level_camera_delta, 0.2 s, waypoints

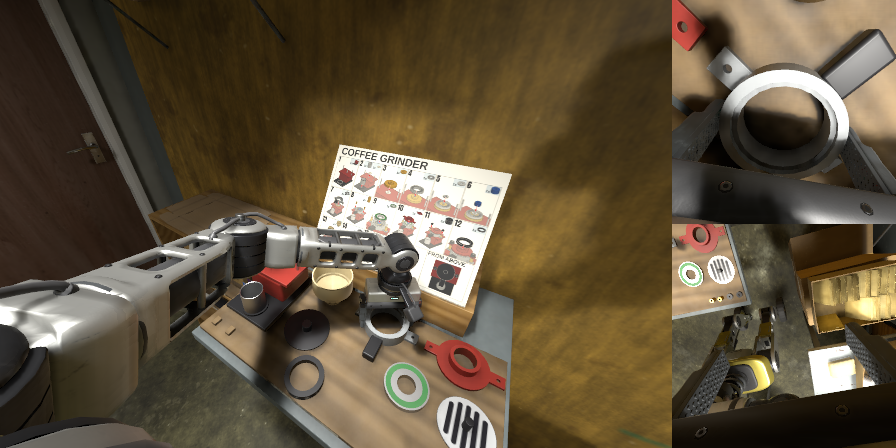R 372 7 -5, 0 100 0, 86 0 -51, 110. L 120 515 375, 0 100 0, -100 0 -3, 103. Base. Camera 548, 0 54 84, 100 0 0

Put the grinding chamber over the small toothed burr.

L500484500500500500490
